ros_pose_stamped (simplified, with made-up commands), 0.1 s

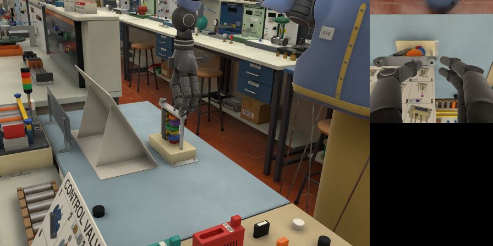R 667 -148 202, -1 0 -100, 7 100 0, 40, tips 0 -33 177, 15 29 178, -15 29 178. Base. Camera 1208 800 567, -47 -80 -37, -87 49 3
pose: {position: {x: 0.6674, y: -0.1480, z: 0.2022}, orientation: {x: -0.037, y: -0.999, z: -0.001, w: 0.004}}
gripper: {position: 0.0396}
thumb: {thumb_x: 0.0000, thumb_y: -0.0327, thumb_z: 0.1769}
index: {index_x: 0.0152, index_y: 0.0293, index_z: 0.1778}
middle: {middle_x: -0.0152, middle_y: 0.0294, middle_z: 0.1781}
base: {forward: 0.0000, left: 0.0000, turn_left: 0.000}

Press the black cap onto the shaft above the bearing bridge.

pose: {position: {x: 0.6848, y: -0.1349, z: 0.2145}, orientation: {x: -0.021, y: -1.000, z: 0.001, w: 0.004}}
gripper: {position: 0.0380}
thumb: {thumb_x: 0.0000, thumb_y: -0.0314, thumb_z: 0.1769}
index: {index_x: 0.0152, index_y: 0.0293, index_z: 0.1786}
middle: {middle_x: -0.0152, middle_y: 0.0292, middle_z: 0.1782}
